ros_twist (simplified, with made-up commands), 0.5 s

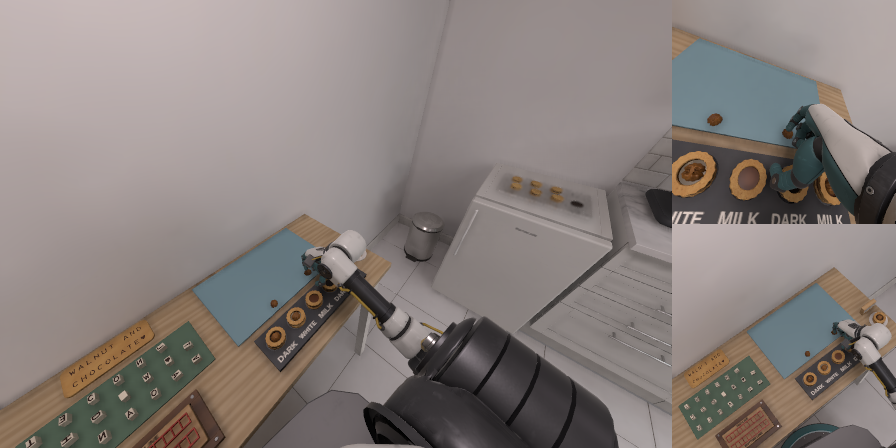R 450 -286 62, 2 24 -97, 100 -8 0, 38, tips 15 10 115, 15 84 116, 6 44 74, -10 40 66, -21 39 59. Base. Camera 61 -59 661, 58 -49 -65, -64 -77 1

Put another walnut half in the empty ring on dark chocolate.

twist: {linear: {x: 0.090, y: -0.049, z: -0.043}, angular: {x: -0.01, y: 0.01, z: -0.14}}
gripper: {position: 0.039}
thumb: {thumb_x: 0.000, thumb_y: 0.000, thumb_z: 0.000}
index: {index_x: 0.000, index_y: 0.000, index_z: 0.000}
middle: {middle_x: 0.000, middle_y: 0.000, middle_z: 0.000}
ring: {ring_x: 0.000, ring_y: 0.000, ring_z: 0.000}
little: {little_x: 0.000, little_y: 0.000, little_z: 0.000}
cmd_vel: {linear: {x: 0.000, y: 0.000}, angular: {z: 0.000}}
